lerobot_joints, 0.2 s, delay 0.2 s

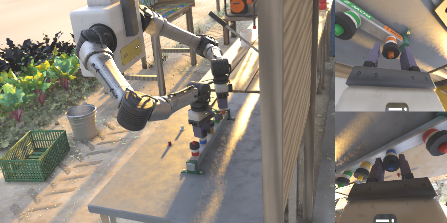R joints 58 42 -86 113 61 -84 -87, 422 -163 101, 0 0 -100, -35 -94 0, 38. L joints 51 34 -75 108 58 -92 89, 439 123 102, 0 0 -100, -33 94 0, 51. Torso joints 422. Camera 855 -1532 837, -35 85 -40, 94 33 -12
{"right_j1.pos": 58.3, "right_j2.pos": 41.9, "right_j3.pos": -85.9, "right_j4.pos": 113.4, "right_j5.pos": 61.4, "right_j6.pos": -83.6, "right_j7.pos": -87.3, "right_grip.pos": 40, "left_j1.pos": 51.2, "left_j2.pos": 34.1, "left_j3.pos": -75.2, "left_j4.pos": 108.4, "left_j5.pos": 57.7, "left_j6.pos": -91.6, "left_j7.pos": 89.1, "left_grip.pos": 54, "t1.pos": 422.2}

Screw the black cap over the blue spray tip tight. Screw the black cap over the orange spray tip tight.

{"right_j1.pos": 58.3, "right_j2.pos": 42.0, "right_j3.pos": -85.9, "right_j4.pos": 113.4, "right_j5.pos": 61.3, "right_j6.pos": -83.6, "right_j7.pos": -87.2, "right_grip.pos": 27, "left_j1.pos": 44.2, "left_j2.pos": 32.0, "left_j3.pos": -66.2, "left_j4.pos": 108.5, "left_j5.pos": 53.0, "left_j6.pos": -97.2, "left_j7.pos": 135.8, "left_grip.pos": 54, "t1.pos": 422.7}
